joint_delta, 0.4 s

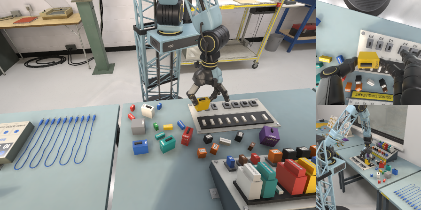R joints 44 34 37 128 -37 30 -56, 552 -93 100, 1 4 -100, 20 98 4, 51, tips 0 -39 175, 30 96 176, 0 36 178, -30 105 172. Torso joints 518. Camera 964 -509 585, -67 30 -68, 44 90 -3

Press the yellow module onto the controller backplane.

R497563588438432586287485t500527492i500498500m500459484r500493503
